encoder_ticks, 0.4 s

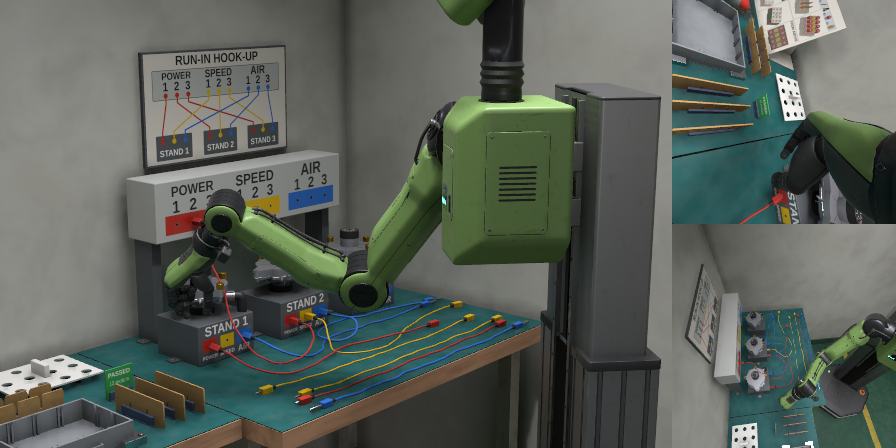R joints 24 21 101 -99 -4, 538 -352 153, -22 -34 -92, 97 -15 -17, 12, tips 15 28 124, 16 66 125, 6 43 74, -10 40 66. Torso joints 714. Base. Camera 430 1581 733, -8 -97 -21, -100 8 -1
2322,2289,3194,926,2002,12,15,28,124,16,66,125,6,43,74,-10,40,66,714,0,0,2048

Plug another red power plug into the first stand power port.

2295,2283,3181,949,1722,12,15,27,124,15,67,125,6,44,73,-10,41,65,714,0,0,2048
